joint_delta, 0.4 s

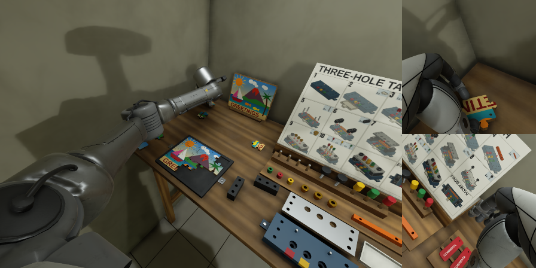R joints 49 116 -53 118 -79 42 -165, 479 -428 1049, 0 0 -100, 99 14 0, 104, tips 9 -10 133, 25 112 135, 7 113 135, -11 113 131. L joints 60 37 -49 51 33 -63 82, 885 393 867, 19 -17 -97, -66 -75 0, 20, tips 15 -24 123, 17 -74 124, 7 -47 73, -11 -44 64. Torso joints 679. Base. Head 28 42. Camera 130 38 1385, 66 35 -67, 47 -89 0

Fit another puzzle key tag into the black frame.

R500500500500500500500500t500500500 L504505505509503489496485t500495499i500505498m500500499r500500500
